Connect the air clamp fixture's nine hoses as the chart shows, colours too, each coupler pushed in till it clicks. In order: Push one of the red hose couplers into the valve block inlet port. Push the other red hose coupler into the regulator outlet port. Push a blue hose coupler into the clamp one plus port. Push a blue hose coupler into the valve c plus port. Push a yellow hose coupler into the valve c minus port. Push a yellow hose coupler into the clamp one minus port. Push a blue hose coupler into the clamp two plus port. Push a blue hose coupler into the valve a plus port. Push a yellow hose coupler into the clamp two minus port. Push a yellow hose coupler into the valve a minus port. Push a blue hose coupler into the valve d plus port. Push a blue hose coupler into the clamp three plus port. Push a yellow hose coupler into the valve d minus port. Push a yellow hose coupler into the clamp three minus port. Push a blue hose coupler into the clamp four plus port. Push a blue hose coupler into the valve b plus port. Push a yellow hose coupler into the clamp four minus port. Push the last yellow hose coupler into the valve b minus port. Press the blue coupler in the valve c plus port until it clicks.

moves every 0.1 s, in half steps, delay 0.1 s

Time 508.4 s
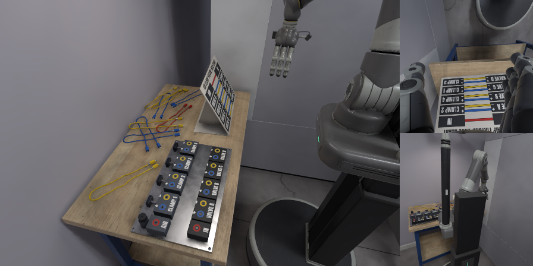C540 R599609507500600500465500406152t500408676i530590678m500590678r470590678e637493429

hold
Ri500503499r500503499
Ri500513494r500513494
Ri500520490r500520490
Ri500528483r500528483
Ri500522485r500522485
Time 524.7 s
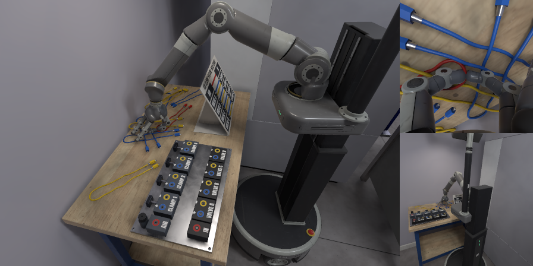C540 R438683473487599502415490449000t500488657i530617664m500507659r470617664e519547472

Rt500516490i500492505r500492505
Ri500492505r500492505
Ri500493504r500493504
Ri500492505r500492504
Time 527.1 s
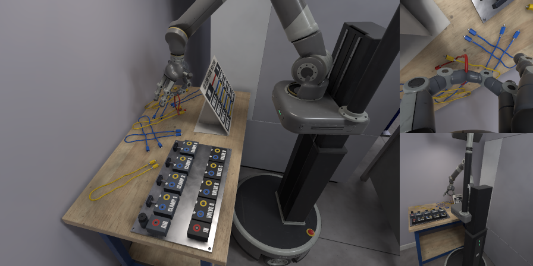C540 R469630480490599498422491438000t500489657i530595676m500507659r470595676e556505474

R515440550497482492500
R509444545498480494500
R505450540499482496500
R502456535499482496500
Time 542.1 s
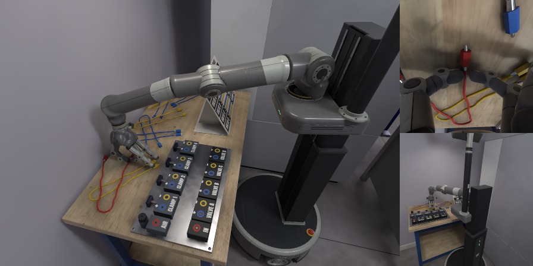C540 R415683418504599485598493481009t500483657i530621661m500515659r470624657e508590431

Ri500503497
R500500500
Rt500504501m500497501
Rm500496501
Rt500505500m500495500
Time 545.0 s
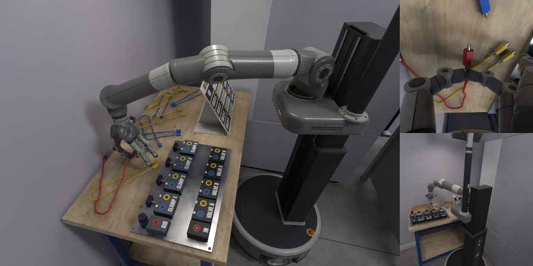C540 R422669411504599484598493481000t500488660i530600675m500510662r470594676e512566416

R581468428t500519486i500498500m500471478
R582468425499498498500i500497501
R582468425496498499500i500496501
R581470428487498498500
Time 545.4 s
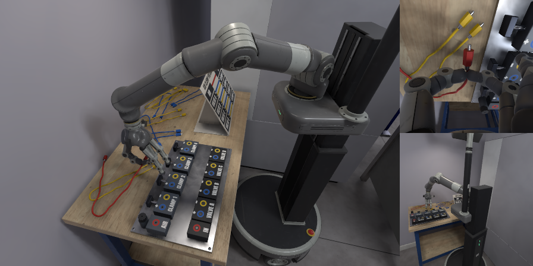C540 R440662395503599484598494481000t500488660i530597675m500510662r470594676e525548400

R581470428478498497500
R580474430470496498500
R582476430464496500500
R583484429463496502500
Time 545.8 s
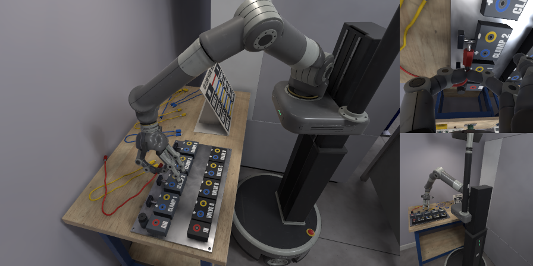C540 R458656378503595469598491484000t500488660i530594676m500510662r470594676e536533397

R586490430461498503500
R586500430463500502500
R584506431463500504500
R586510430466502505500
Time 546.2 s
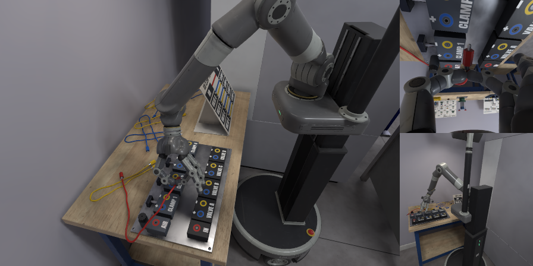C540 R475653364502585447599490487000t500488660i530594676m500510662r470594676e541522402

R588510430468504505500
R588510430468504507500e495504498
R588512430468506507500e495514485
R586512430472508505500
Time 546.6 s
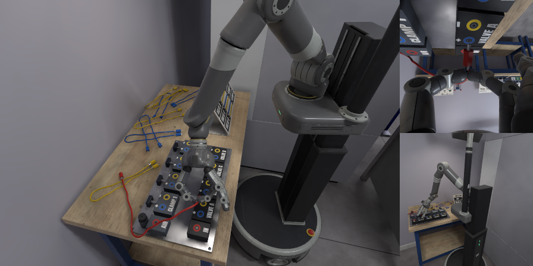C540 R497655346496567426599492487000t500489660i530594676m500510662r470594676e542520404

R583512429473510507500
R569508436473514507500
R545502446473520507500
R505490466477524508500
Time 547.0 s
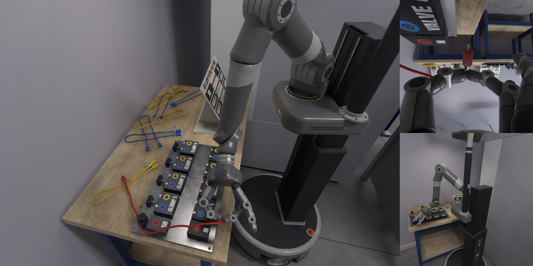C540 R514657330487551415598493481000t500489660i530594676m500510662r470594676e541525399

R466480486481528507500
R431472503491526503500
R408470515500524500500
R407472517506518498500
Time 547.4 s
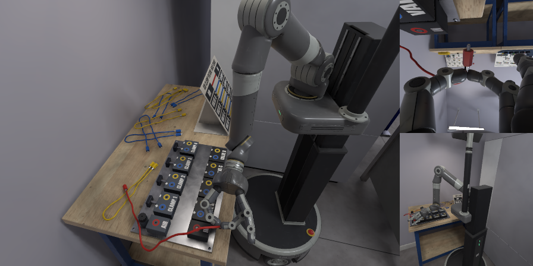C540 R511654326470540413593494465000t500489659i530594676m500510662r470594676e538528398

R420482515509514497500
R443504507509510497500
R468524498506506498500
R484534497
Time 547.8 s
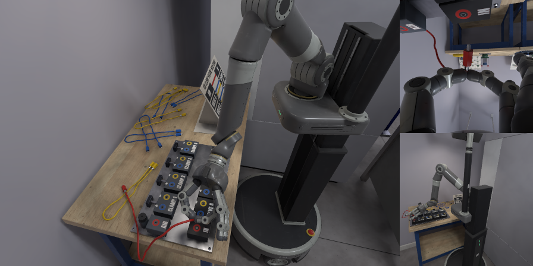C540 R491650329460545420588494452000t500489660i530594676m500510662r470594676e540524401

R492534496
R499524498
R502514499
R500506500
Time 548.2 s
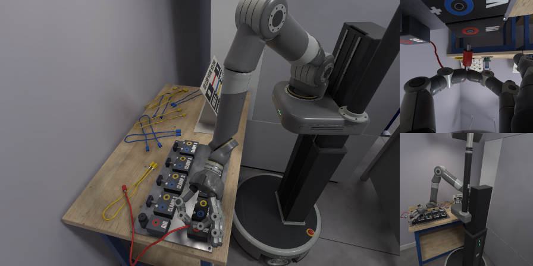C540 R489657328459546421587494451000t500489660i530594676m500510662r470594676e537530399

hold
hold
hold
R503506501
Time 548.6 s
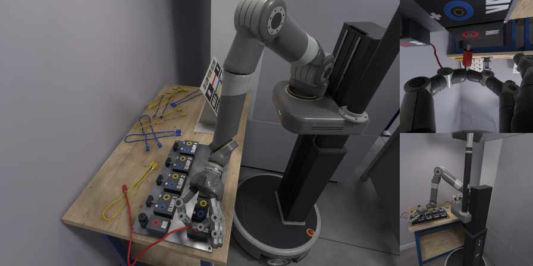C540 R489658328459546421587494451000t500489660i530594676m500510662r470594676e536531398

R505514502
R504514501
R500510500
R500506500
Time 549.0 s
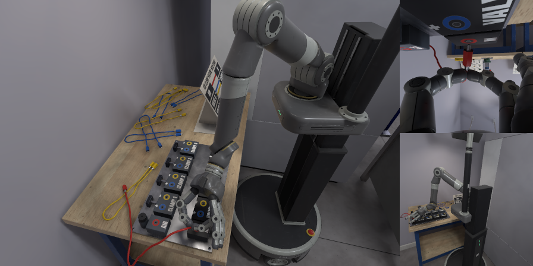C540 R489661328459546421587494451000t500489660i530594676m500510662r470594676e535532398

R501506502
R501506502
R501506502
R508502510
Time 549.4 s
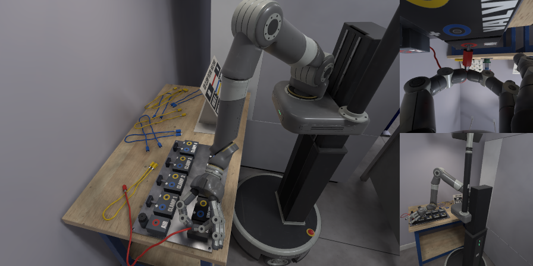C540 R489662329459546421587494451000t500489660i530594676m500510662r470594676e535534397

R515498520
R518500528502500499500
R518504528
R510512518e501504496
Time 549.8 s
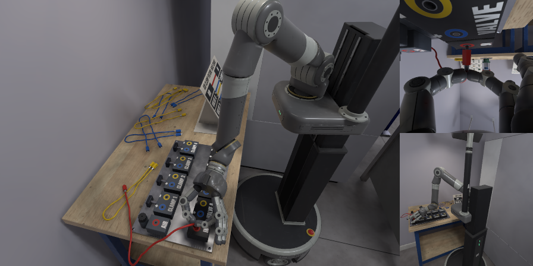C540 R492661332459546421587495451000t500489659i530594676m500510662r470594676e535532398

R505518509e497512491
R503518503
R501520502
hold
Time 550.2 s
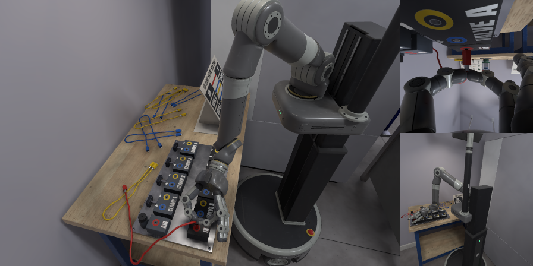C540 R493662334459546421587495451000t500489659i530594676m500510661r470594676e535533398

R500516500
hold
hold
hold
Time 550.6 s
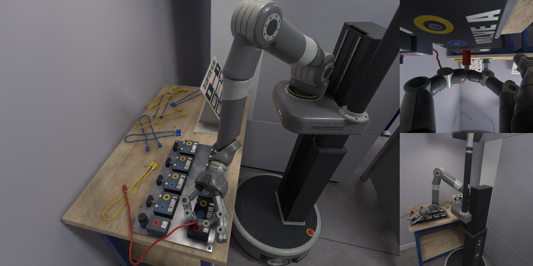C540 R493663333459546421587495451000t500489659i530594676m500510661r470594676e534534398

Ri500501500
Rt500513490i500507497m500478484r500507497
Rt500500496i500515492m500495493r500517491
Rt500490498i500522487m500509498r500527483
Rt500488499m500511499r500522485
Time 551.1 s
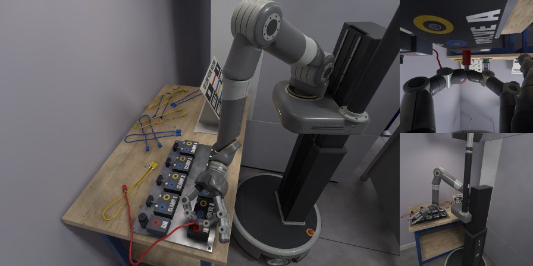C540 R493663333459546421587495451000t500488658i530604671m500511660r470606671e534534398

Rt500487501i500513490m500512501r500514489
Rt500494501i500510492m500506501
hold
Rm500499500r500503497
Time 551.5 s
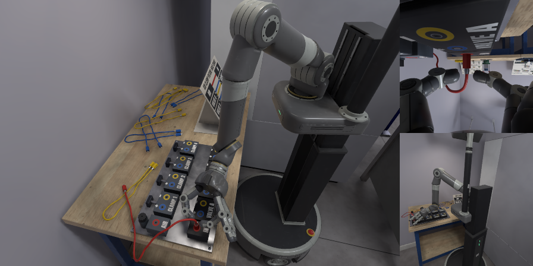C540 R493664334459547422587495451022t500476658i530622659m500522660r470622659e534535397

Rt500501500
hold
hold
R503496503
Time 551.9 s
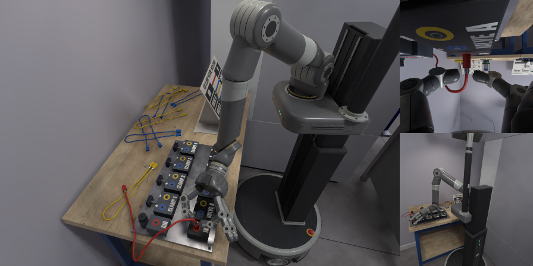C540 R493664334459547422587495451021t500477658i530625657m500521660r470622659e534534397

R506492511
R509482520
R514472527500502500500
R517456530501506497500
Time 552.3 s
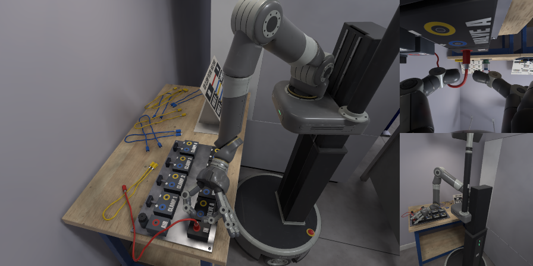C540 R495661337459547422587495451021t500477658i530625657m500521660r470622659e535532399

R514440529504512492500
R507424521506520485500
R500414513508528480500
R481418513509536476500
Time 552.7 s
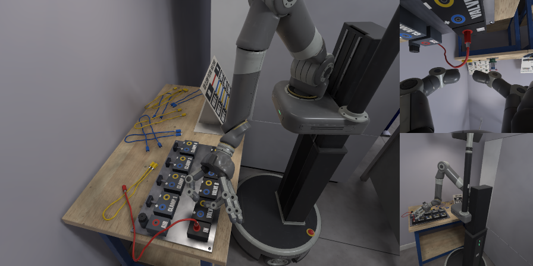C540 R497647343454552429580490441021t500477658i530625657m500521660r470622659e544517404

R462430517509542471500
R436452528507544470500
R418474539507544470500
R405490543507544472500
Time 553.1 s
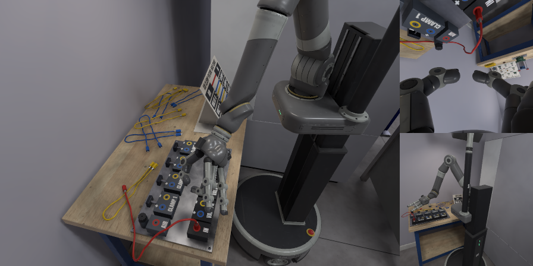C540 R486635348447566447554479419021t500477658i530625657m500521660r470622659e561502412

R399494545505544473500
R400496547504546473500
R400496547502546474500
R402498547500546475500
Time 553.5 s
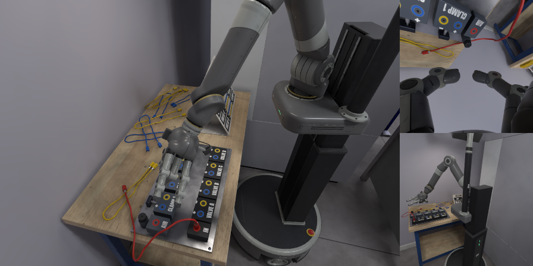C540 R464634359447579468519474405021t500477658i530625657m500521660r470622659e557504414

R402498547500546477500
R402498547500546477500
R403498544498546475500
R406500545497544478500
